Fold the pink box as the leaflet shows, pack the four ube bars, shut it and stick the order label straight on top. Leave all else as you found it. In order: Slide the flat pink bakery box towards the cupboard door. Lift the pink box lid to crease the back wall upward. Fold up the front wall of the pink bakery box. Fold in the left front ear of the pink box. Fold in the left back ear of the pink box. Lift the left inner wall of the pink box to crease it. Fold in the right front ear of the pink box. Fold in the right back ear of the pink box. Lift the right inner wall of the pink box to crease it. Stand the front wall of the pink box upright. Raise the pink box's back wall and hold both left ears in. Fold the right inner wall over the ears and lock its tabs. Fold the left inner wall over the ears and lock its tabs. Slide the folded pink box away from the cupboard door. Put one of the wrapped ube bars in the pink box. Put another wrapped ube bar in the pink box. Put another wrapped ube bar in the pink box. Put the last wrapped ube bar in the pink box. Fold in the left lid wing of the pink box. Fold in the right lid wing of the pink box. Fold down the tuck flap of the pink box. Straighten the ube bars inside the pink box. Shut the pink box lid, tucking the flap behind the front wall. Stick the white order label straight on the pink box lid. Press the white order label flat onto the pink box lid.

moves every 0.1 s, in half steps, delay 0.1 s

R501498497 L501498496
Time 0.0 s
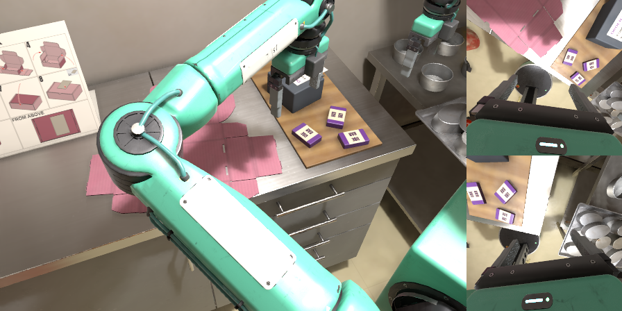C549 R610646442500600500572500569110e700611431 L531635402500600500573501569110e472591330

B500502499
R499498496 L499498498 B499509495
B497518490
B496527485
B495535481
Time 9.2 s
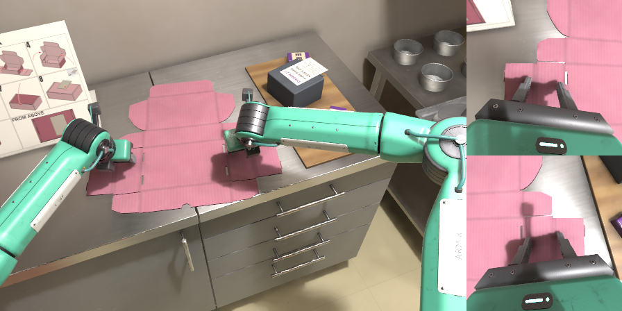C549 R503693418488588546597500525054e592624353 L424692410501588547600500497054e388652299

hold
hold
R507516489497498497500 L505512484497498499500
R511512482497494497500 L512512468497494499500
R516512473497492497500 L518512454497492499500
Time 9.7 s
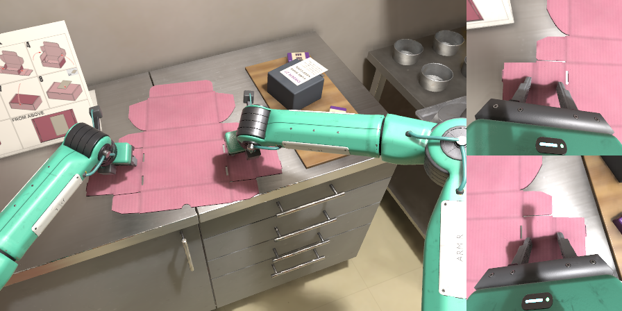C549 R504693417487587547596501527054e594623353 L425692408501588548600500498054e386652297

R521512469497492497500 L522512448497492499500
R523512467497490497500 L524512441495490498500
R523512467497490497500 L527512438495490498500
R524512464497488497500 L529512435497490497500e480490477
R524514464497488497500 L528512433497488497500e483492481
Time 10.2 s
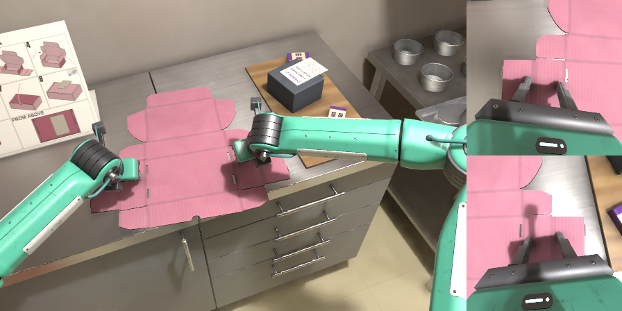C549 R509692408482587545593501536054e603624350 L431692393496587549600501507054e380649291

R524514464497488497500 L528512433495488498500
R524514464496490495500 L529512435495488498500
R523514467496490495500 L528512440497490497500
R519514468497490497500 L525512443497490497500
R517514471497492497500e516500492 L523512450495492498500
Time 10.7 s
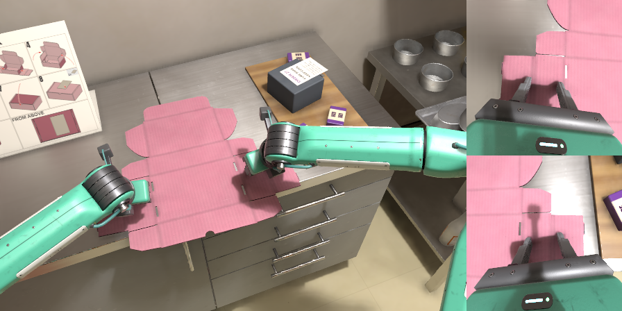C549 R514692400478587543590501544054e612625346 L438692377491587549599501517054e376647286

R515514476496492495500 L518512460495494498500
R509514484 L511512475
L504512488495498498500
hold
hold
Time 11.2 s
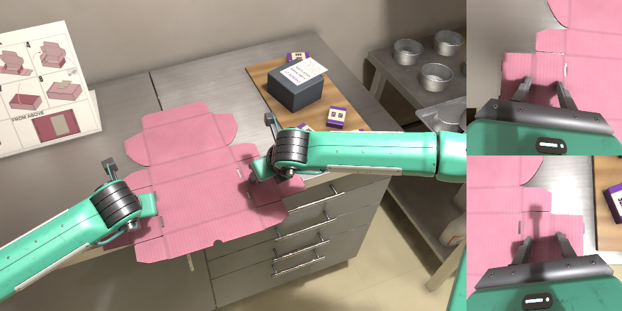C549 R515692398477588542588501547054e614624345 L440692372490587548598501519054e376647286

R500490487 L498488501496496493500
R493472473 L492468507494490487490
R477472445499502498500 L475464521494474470500
R463486416 L462474532490460453481
R456498401500504500500e467472503 L452484540487452443500
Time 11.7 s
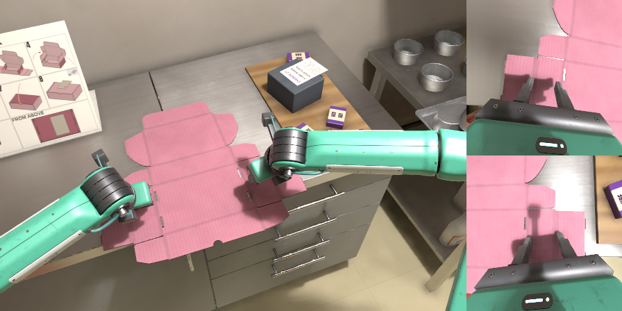C549 R512689389478588541589500547054e612620344 L437687375498591542593486533035e375648284

R456504401e457468504 L452486544487450443491
R460504408500502500500 L452484546489452443500
R467502422500502500500 L454482545489452444491
R480500454 L456486545488452445500
L459486548487450443493
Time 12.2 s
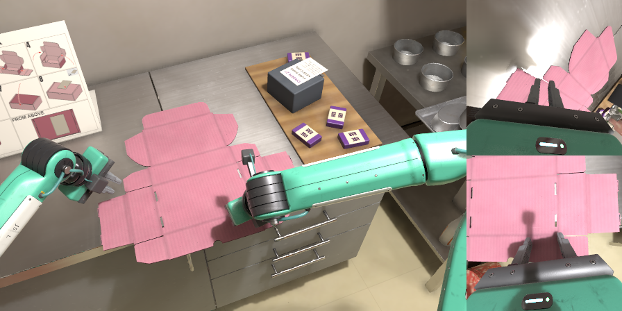C549 R502689366479588542590500544054e602613345 L424683388530588537550452572017e373656284

L467492551487452443500
R502502499 L477500550486454446500
R500516500 L486508547479454446500
R500530500 L495514546474458443496
R501536502 L504520547472460444500
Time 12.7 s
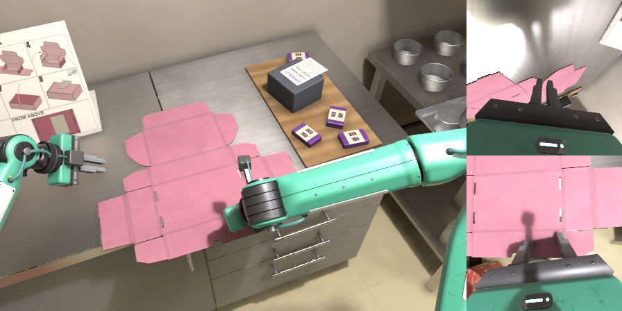C549 R501692365479588542590500544054e601615346 L417683402555572543486457589002e377665289

R501532502 L508524548472460444495
R500522500 L509524550474460443500
R501508497 L510524547476462447500
L521514537485478469500
L533504529
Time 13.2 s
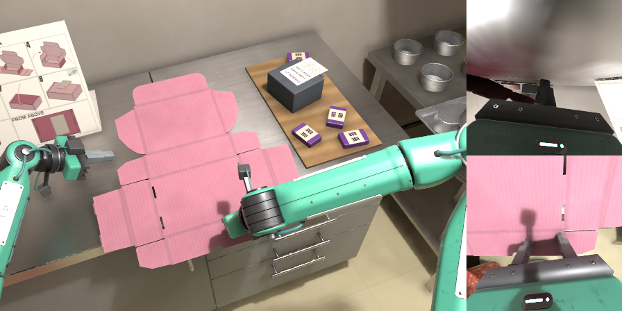C549 R501698366479588542590500544054e600617348 L419690416570551550443499582000e386673296

L543500526500498500500
L543500526
L541500526
R500496500 L537500521
R499476498e501486491 L521500512
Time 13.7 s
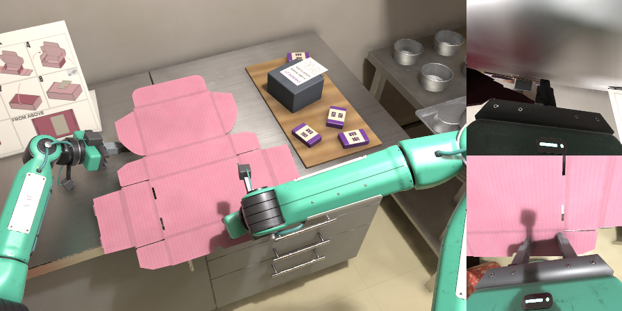C549 R501697366479588542590500544054e600617348 L430691423570550551441500581000e394673303

R498452501503500501505 L507498502
R492448513510500503500
R483456536518500509513
R466472569534500518500
R455488591548500522508
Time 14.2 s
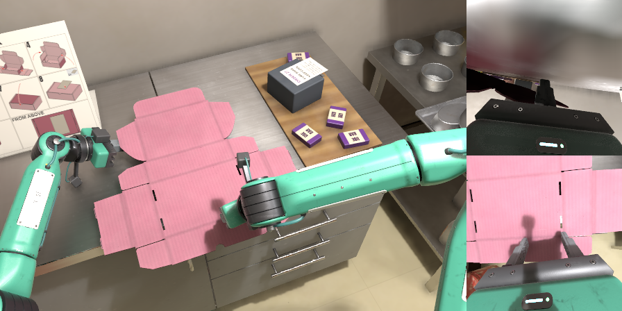C549 R498687372475583551590500544072e600614346 L431691424570550551441500581000e395673304

R454498590548500522500
R463502570538498519500e473536526
R480516541523500511500
R494530515510500505500
R500538500
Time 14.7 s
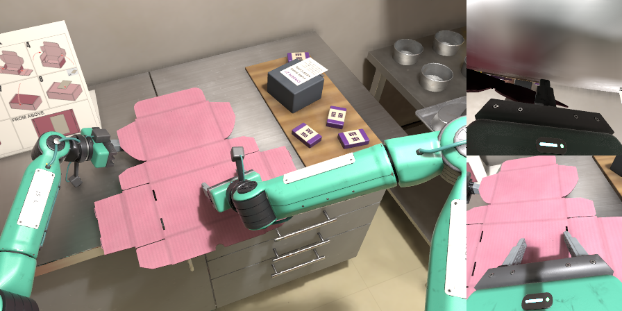C549 R489689390464558573590500544080e595622352 L431691425570550551441500581000e395673304

R501540497
R502530499
R504530499 L500498500
hold
hold
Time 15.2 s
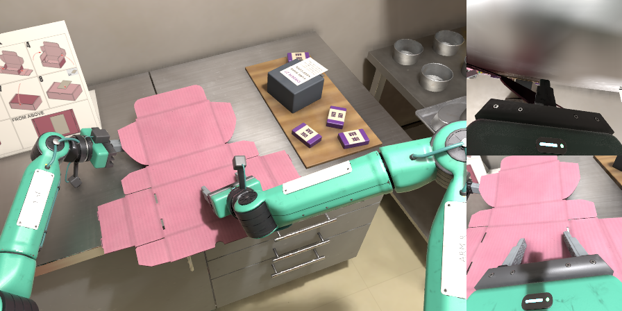C549 R489691390462555575590501544080e595625353 L431691424570550551441500581000e395673304

L519484500
L536466494500502500500
L542446469500508500500e480474490
L538434443500516500500e465472478
L537438422500524500500
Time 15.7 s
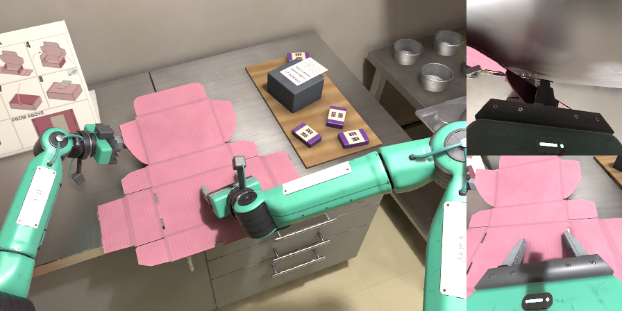C549 R489691390462554575590501544080e595626353 L437683420572550548444500583000e390668301

L542452412500528500500
L544472407500528500500
L543488403498526501500
L540502406498518501500
L535510412
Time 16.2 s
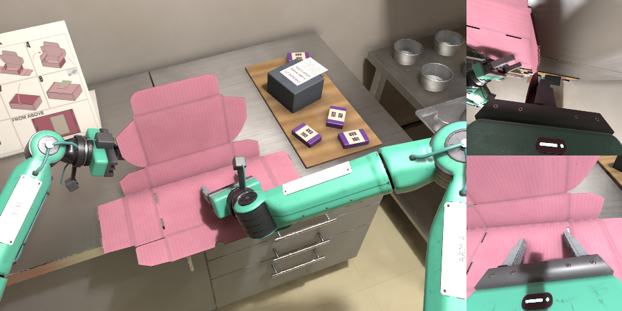C549 R489691390462554575590501544080e595626353 L448673396581550531465500594000e379669291

L527520425500504500500
L519524445
L511512471
L503504490
hold
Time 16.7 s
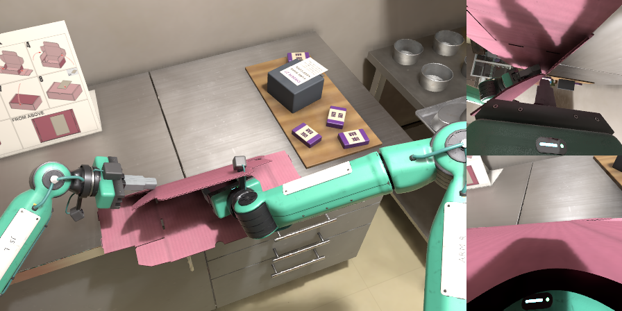C549 R489691390462554575590501544080e595626353 L453677381582550529467499594000e373673282

L498498505
L489488531
L478478560
L461484577498496501500
L444492578501492502500
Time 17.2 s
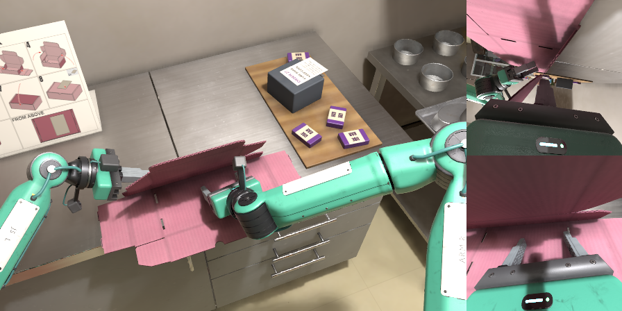C549 R489691390462554575590501544080e595626353 L448674392582550529466500594000e378671290

L425494557506492504500
L411494530511496509500
L413492494525514523500e485476488
L426490464540532537500
L455492442545540544500
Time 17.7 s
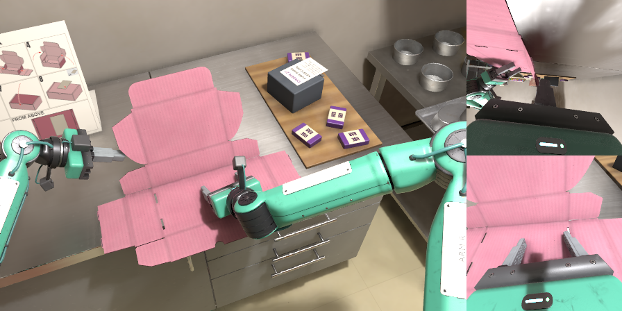C549 R489691390462554575590501544080e595626353 L426672396576557533477477594000e377666289

R504526499 L487498426543538545500
R506508498494498494500 L523504407543538546500
R505490496491496492503e501476491 L550508394544538548500
R504486499480498486500 L563508388545538550500
R502486499468498479506 L567504382547538550500
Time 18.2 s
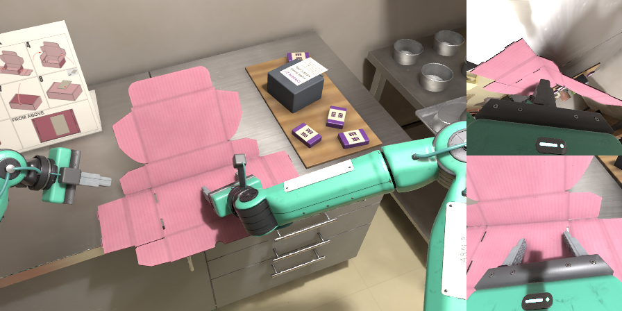C549 R489691390463559571589501546083e595621351 L431674374560572535523443579000e365664271

R501496502456500475500 L568506384546538548500
R499500504447500474503 L571510391544538548500
R497502503442500473500 L580520412541536547500
R498506501444500473500 L592530430539534546500e506486519
R499512496457500479500 L603540454534528543500e528486556
